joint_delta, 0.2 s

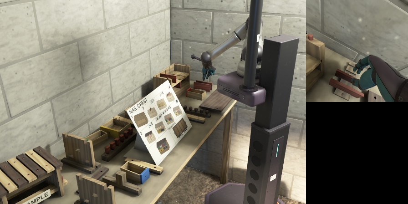R joints 49 76 52 99 52 -64 -42, 595 -164 92, 22 3 -98, 43 -90 7, 19, tips 15 29 125, 24 64 126, 6 64 126, -10 40 66, -21 39 60. Torso joints 822. Base. Camera -1007 1295 930, 76 -49 -43, -55 -83 -3

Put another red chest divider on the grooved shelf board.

R493517491484490505507500t501500500i500500500m500500500r500500500l500500500 B500500500
